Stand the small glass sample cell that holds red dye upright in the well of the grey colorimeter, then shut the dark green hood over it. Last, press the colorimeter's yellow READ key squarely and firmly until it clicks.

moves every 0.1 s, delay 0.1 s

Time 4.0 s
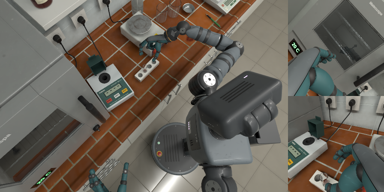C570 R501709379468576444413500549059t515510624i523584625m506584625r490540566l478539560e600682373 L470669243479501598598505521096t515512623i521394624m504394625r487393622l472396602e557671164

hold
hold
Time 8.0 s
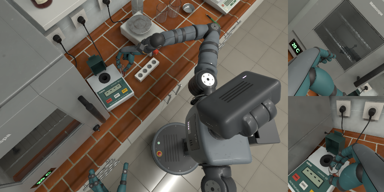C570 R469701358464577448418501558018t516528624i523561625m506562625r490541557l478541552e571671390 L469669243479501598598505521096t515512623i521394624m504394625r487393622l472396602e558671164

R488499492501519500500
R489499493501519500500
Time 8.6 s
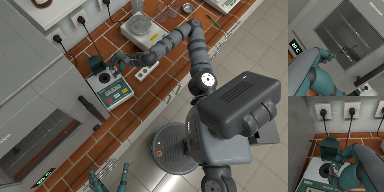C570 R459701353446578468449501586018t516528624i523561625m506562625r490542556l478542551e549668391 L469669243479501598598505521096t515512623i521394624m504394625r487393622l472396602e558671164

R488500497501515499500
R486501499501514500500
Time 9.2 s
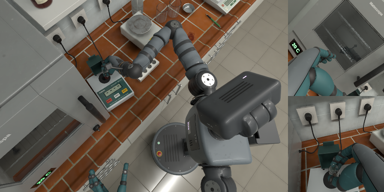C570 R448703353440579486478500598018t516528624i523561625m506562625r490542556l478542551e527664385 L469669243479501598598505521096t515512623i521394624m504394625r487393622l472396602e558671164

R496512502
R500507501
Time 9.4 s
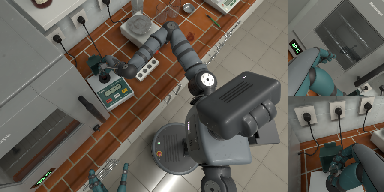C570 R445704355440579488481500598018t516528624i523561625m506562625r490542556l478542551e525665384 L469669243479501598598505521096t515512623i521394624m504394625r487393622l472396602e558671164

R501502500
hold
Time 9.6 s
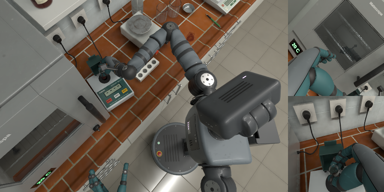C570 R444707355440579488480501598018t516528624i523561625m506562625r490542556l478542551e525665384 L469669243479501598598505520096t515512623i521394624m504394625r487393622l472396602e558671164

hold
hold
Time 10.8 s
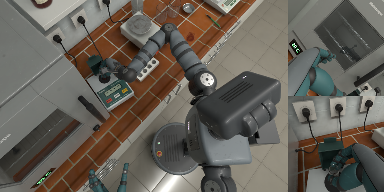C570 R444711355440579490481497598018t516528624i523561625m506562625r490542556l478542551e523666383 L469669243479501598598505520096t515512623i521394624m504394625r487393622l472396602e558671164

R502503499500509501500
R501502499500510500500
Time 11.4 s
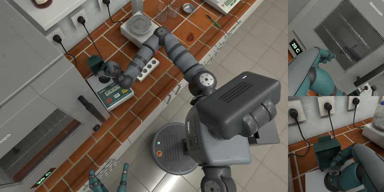C570 R445713355438579502500497600018t515528624i523561625m506562625r490543556l478542551e516667378 L469669243479501598598505520096t515512623i521394624m504394625r487393622l472396602e558671164

hold
R502505500
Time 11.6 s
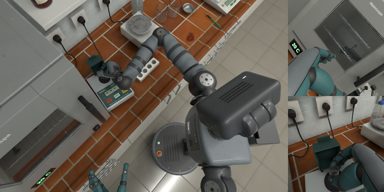C570 R444713355439579503501497600018t515528624i523561625m506562625r490543556l478542551e516667378 L469669243479501598598505520096t515512623i521394624m504394625r487393622l472396602e558671164

R502511500
R501513500500500501500
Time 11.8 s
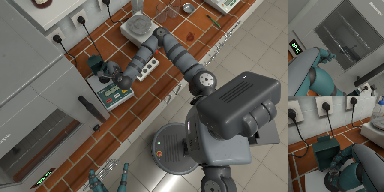C570 R445714355439579503501497600018t515528624i523561625m506562625r490543556l478542551e516667378 L470669243479501598598505520096t515512623i521394624m504394625r487393622l472396602e558671164

R501512500
R502510500
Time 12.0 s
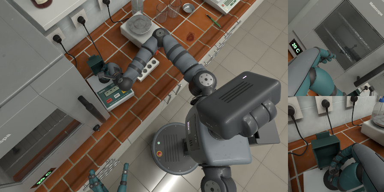C570 R445717355438578503501497600018t515528624i523561625m506562625r490543556l478542551e515669378 L469669243479501598598505520096t515512623i521394624m504394625r487393622l472396602e558671164

R501507500t500511497i500495498m500495498
Rt500504499i500498499m500498499
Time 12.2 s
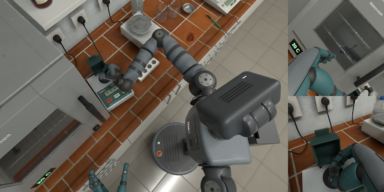C570 R445719355438578503501497600018t515528624i523561625m506562625r490543556l478542551e515670378 L469669243479501598598505520096t515512623i521394624m504394625r487393622l472396602e558671164

Rt500499500i500501500m500501500
Rt500499500i499501500m500501500
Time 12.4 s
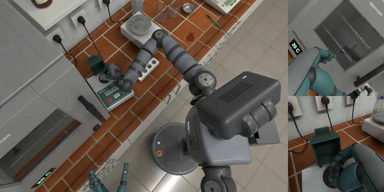C570 R445720355438578503501497600018t515528624i524561625m506562625r490543556l478542551e515670378 L469669243479501598598505520096t515512623i521394624m504394625r487393622l472396602e558671164

Rt500498500i499502500m500502500
Rt500498500i500503500m500502500
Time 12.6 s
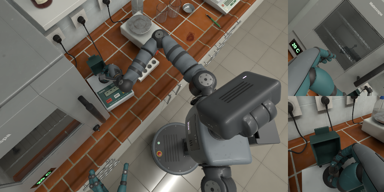C570 R445720355438578503501497600021t515527625i524562625m506564625r490543556l478542551e515670378 L469669243479501598598505520096t515512623i521394624m504394625r487393622l472396602e558671164

Rt500494500i500508500m500507500r500499501l500499501
Ri500508500m500507500r500498504
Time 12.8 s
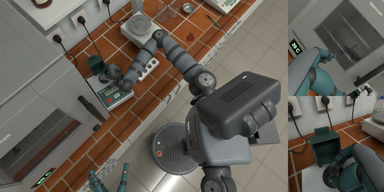C570 R445720355438578503501497600023t515526625i523563625m506565625r490543556l478542551e515670378 L469669243479501598598505520096t515512623i521394624m504394625r487393622l472396602e558671164

Rt500497500i500506500r500499504l501498505
Rr500499507l501499503
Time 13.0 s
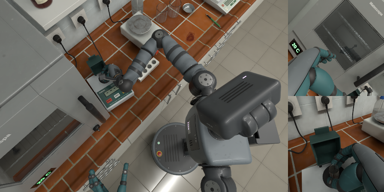C570 R445720355438578503501497600032t515522625i523569625m506569625r490542557l478541552e515670378 L469669243479501598598505520096t515512623i521394624m504394625r487393622l472396602e558671164

R501498500t500499500i500502500m500502500l501499506
R501486500t500497500i500504500m500504500r500499505
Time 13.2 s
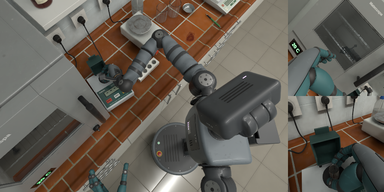C570 R445720355438578503501497600035t515521625i523571625m506571625r490541560l478540554e515670378 L469669243479501598598505520096t515512623i521394624m504394625r487393622l472396602e558671164

R501473500500499500500r500500502l501499504
R502467500500493501500r500500502l500500502
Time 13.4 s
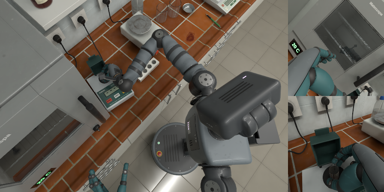C570 R445718355438578503501497600037t515521624i523573625m507573625r490540564l478540557e515669378 L469669243479501598598505520096t515512623i521394624m504394625r487393622l472396602e558671164

R502466499499487501500l500500501
R502466500498485501500
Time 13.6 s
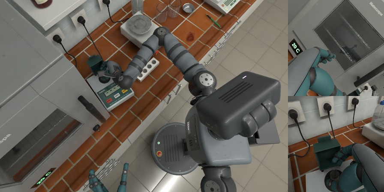C570 R445711355438578500497497600041t515519624i523575625m507575625r490540565l479539559e518667380 L469669243479501598598505520096t515512623i521394624m504394625r487393622l472396602e558671164

R502468500498484502500
R501474500499486502500
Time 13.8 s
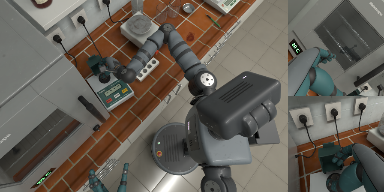C570 R445703354438578492485499599042t515519624i523575625m507575625r490540566l478539559e523665383 L470669243479501598598505520096t515512623i521394624m504394625r487393622l472396602e558671164

R501481500500489501500
R501490500500494501500
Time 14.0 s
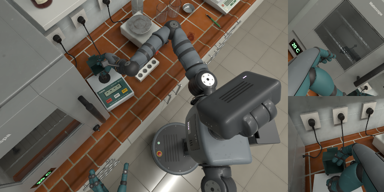C570 R445697354438577484474499597042t515519624i523575625m507575625r490540566l478539559e528664385 L470669243479501598598505520096t515512623i521394624m504394625r487393622l472396602e558671164

hold
hold
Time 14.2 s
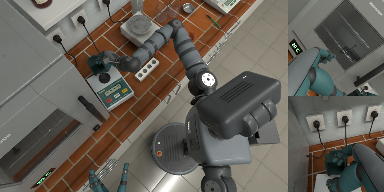C570 R445694354438576481469499595042t515519624i523575625m507575625r490540566l478539559e530664386 L469669243479501598598505520096t515512623i521394624m504394625r487393622l472396602e558671164

hold
hold
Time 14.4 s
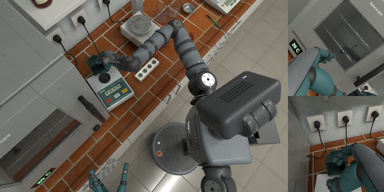C570 R445694354438576481469499595042t515519624i523575625m507575625r490540566l478539559e530664386 L469669243479501598598505521096t515512623i521394624m504394625r487393622l472396602e558671164

Ri500501500
Rt515506500i501511500m500505501r500499501
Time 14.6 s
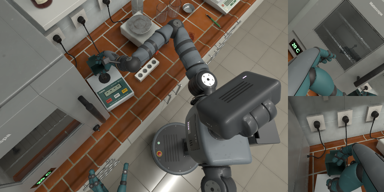C570 R445694354438576481469499595042t515519624i523575625m507575625r490540566l478539559e530664386 L469669243479501598598505520096t515512623i521394624m504394625r487393622l472396602e558671164

Rt541527492i502532496m500517503r500500517l501499506
Rt552549477i503554483m499552495r497527548l497508530
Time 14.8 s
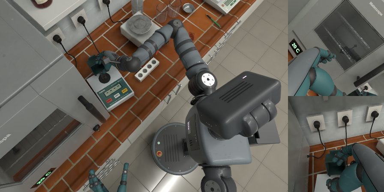C570 R445694354438576481469499595043t518519625i524577625m507576626r490540566l478539559e530664386 L469669243479501598598505520096t515512623i521394624m504394625r487393622l472396602e558671164

Rt538564461i502551477m498568479r493578547l487541544
Rt506563455m498556475r493598517l478575525
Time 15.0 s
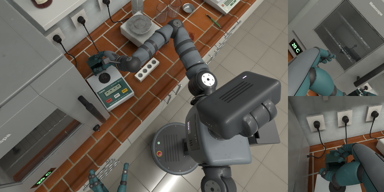C570 R445695354438576481469499595045t542531623i525595624m507586628r490539575l479538563e530664386 L469669243479501598598505520096t515512623i521394624m504394625r487393622l472396602e558671164

Rt487543468i500513489r496577488l482574498
Rt486519487i500507493m499505495l493538490
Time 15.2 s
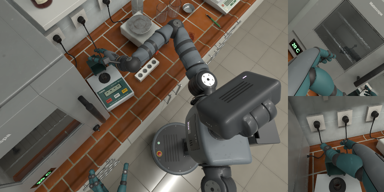C570 R445695354438576481469499595041t573583589i526635605m505643612r484606620l466574605e530664386 L469669243479501598598505520096t515512623i521394624m504394625r487393622l472396602e558671164

Rt494502501i497494506m499491507r500512491l500512492
Rt496487510i491463523m499454521r500482512l502494504
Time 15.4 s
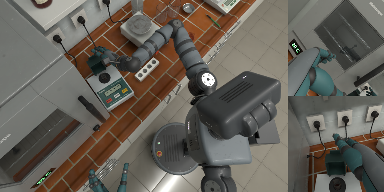C570 R445695354438576481469499595028t560602575i526639602m505650605r483638604l459615592e530664386 L469669243479501598598505520096t515512623i521394624m504394625r487393622l472396602e558671164

Rt489473513i491430528m500411503r504429514l507462511
Rt478460509i495422516m502407466r507402481l515429492
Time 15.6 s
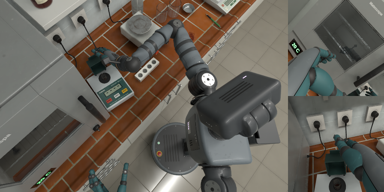C570 R445695354438576481469499595019t558599579i523630610m504637615r483639604l460615593e530664386 L469669243479501598598505520096t515512623i521394624m504394625r487393622l472396602e558671164

Rt468454498i499441502m503441453r507423454l516433467
Rt475468494i500470496m502480463r504467451l518464458
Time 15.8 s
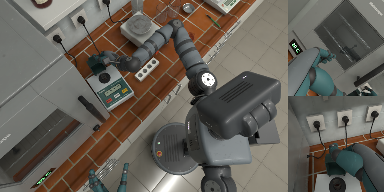C570 R445695354438576481469499595000t548579588i517579629m504563612r486573616l460575603e530664386 L469669243479501598598505520096t515512623i521394624m504394625r487393622l472396602e558671164

Rt485482494l508493473
Rt493493497m500499495
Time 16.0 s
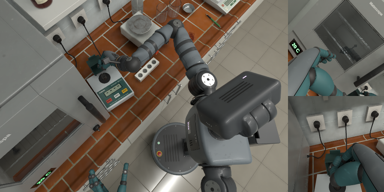C570 R445695354438576481469499595000t533557586i517554626m506545583r490541582l476541578e530664386 L469669243479501598598505520096t515512623i521394624m504394625r487393622l472396602e558671164

R499500502t497498497r500500497l500500497
R491501514499497500500t498498499
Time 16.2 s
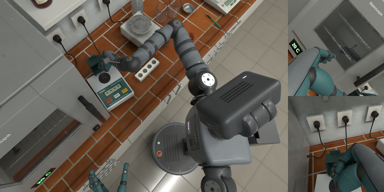C570 R445694354438576481469499595000t524547583i517550625m506544576r490540568l478539562e530664386 L469669243479501598598505520096t515512623i521394624m504394625r487393622l472396602e558671164

R483502528499494500500t499499498i500499500l500500499
R477503538499492501500t499499499i500499500
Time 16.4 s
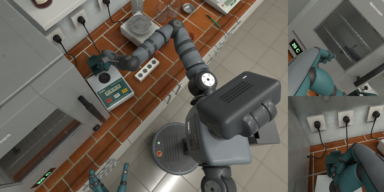C570 R443695356439576479468500595000t522545581i517549625m506544575r490540566l478539560e531664387 L469669243479501598598505520096t515512623i521394624m504394625r487393622l472396602e558671164

R474504542499492501500
R476506540500494501500
